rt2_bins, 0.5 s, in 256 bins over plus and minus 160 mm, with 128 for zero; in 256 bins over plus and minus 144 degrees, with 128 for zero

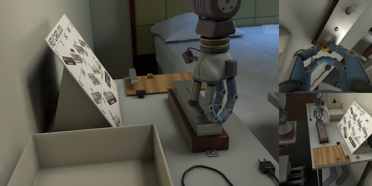R 649 133 881, -1 1 -100, -84 -54 1, 17, tips 19 -16 146, 18 17 146, -18 5 142, -18 -5 142. Camera 855 799 1205, -6 -93 -36, -99 9 -5

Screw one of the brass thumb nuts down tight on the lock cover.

0 126 126 129 128 128 138 216 128 109 136 127 154 142 128 143 136 128 112 137
